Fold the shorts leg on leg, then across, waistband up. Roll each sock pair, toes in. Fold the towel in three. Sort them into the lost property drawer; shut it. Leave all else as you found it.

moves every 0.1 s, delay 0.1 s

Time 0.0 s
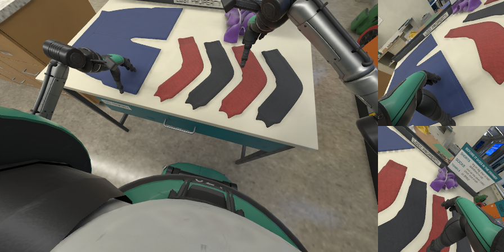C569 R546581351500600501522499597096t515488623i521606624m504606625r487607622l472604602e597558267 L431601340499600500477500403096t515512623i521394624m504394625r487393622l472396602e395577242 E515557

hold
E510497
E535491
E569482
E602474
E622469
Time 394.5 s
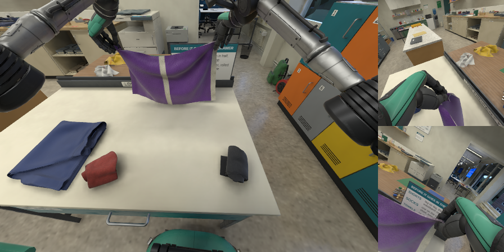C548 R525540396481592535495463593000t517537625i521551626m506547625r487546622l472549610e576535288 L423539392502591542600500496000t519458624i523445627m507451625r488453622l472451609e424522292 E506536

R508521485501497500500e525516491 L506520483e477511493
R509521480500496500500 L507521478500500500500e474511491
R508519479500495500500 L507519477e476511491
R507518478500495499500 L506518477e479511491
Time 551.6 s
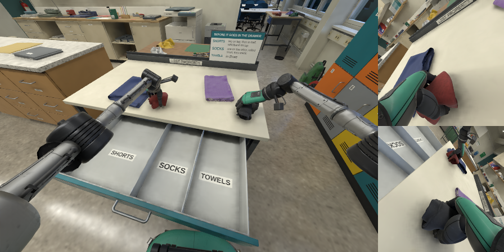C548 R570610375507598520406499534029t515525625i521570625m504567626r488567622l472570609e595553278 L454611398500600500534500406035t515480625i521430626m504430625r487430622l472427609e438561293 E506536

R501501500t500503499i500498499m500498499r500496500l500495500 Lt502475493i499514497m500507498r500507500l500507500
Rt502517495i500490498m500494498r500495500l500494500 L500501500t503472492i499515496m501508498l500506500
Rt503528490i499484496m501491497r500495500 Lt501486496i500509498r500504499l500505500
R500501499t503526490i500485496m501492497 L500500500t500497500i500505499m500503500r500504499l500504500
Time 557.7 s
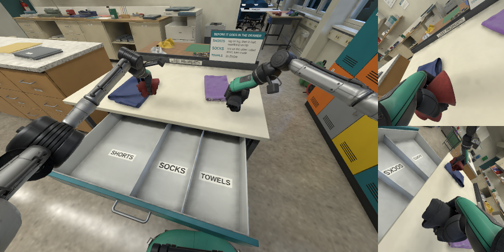C548 R546588363506598518405500530018t516529625i521564625m504561625r488557622l472558609e602546275 L447588390500600503517503401020t516472624i521437625m504438625r487443622l473441609e420560287 E506536

R470502488e496498503 L494500492500502500500
R471502489e496498503 L494499492500503500500
R471502488499499501500e496499503 L494499491500503500500
R471503488 L494500490500503500500
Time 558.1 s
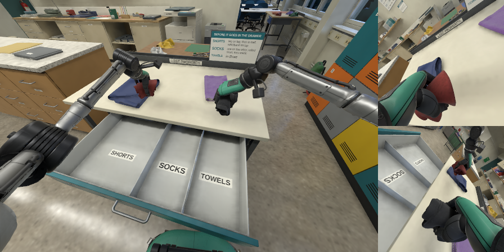C548 R533589358506598518404500529018t516529625i521564625m504561625r488557622l472558609e601546276 L445588387500600503513503401020t516472624i521437625m504438625r487443622l473441609e416562285 E506536

R471503488499498501500 L493499490500502500500
R471503489 L493499490500502500500
R472504488 L493500489500503500500
R472504488500499500500 L492500488499504500500
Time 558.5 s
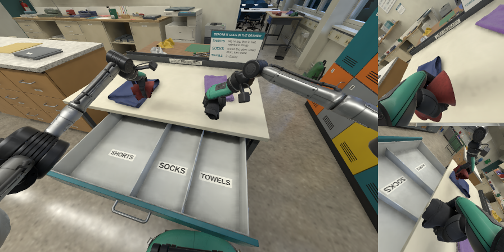C548 R523590354504599517404500527018t516529625i521564625m504561625r488557622l472558609e598546277 L443588384499600504510504401019t516472624i521437625m504438625r487443622l473441609e412563282 E506536

R470505487499499500500 L491500487499504500500e485499490
R469506487 L490500486499504500500e483498489
R468508486 L490502484499504500500
R468510486 L489502482499504500500
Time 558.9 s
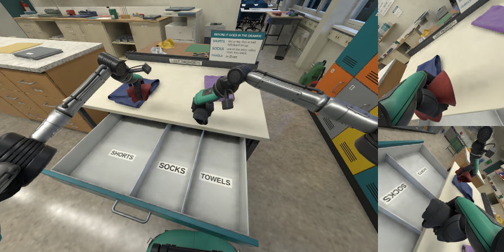C548 R509593348504599516403500526018t516529625i521564625m504561625r488557622l472558609e593547280 L439589378499600503504503400019t516472624i521437625m504438625r487443622l473441609e405563276 E506536

R469511486499499501500e486502507 L489501481499504500500
R470512487 L488502480499504499500
R472512488 L488502480499504499500
R473515488499500500500 L489503480498505500500
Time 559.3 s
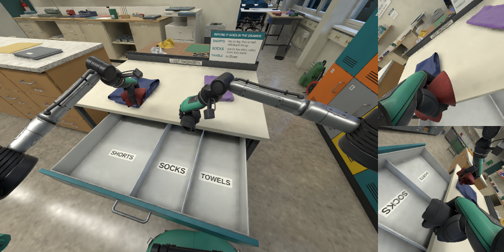C548 R498597342504599515403500525018t516529625i521564625m504561625r488557622l472558609e589548282 L435589371500600502499502400019t516472624i521437625m504438625r487443622l473441609e399564271 E506536

R477515490 L490502480498505500500
R481517492 L491502480499504500500
R485518494500499501500 L492502481499504500500
R488520495 L493502481499504500500
